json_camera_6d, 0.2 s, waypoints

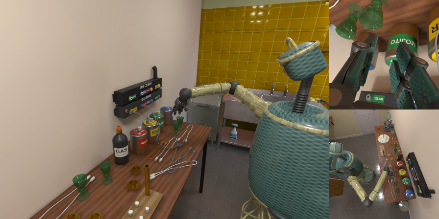R 101 14 1450, -21 55 81, -94 11 -32, 30. Base. Camera 804, 1 -94 -35
{"arm": {"position": [0.101, 0.014, 1.450], "rotation": [0.264, 0.828, -0.495, -0.942, 0.112, -0.315], "gripper": 0.030}, "base": [0.000, 0.000, 0.000]}

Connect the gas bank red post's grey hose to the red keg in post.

{"arm": {"position": [0.139, 0.064, 1.451], "rotation": [0.100, 0.851, -0.516, -0.993, 0.056, -0.101], "gripper": 0.030}, "base": [0.000, 0.000, 0.000]}
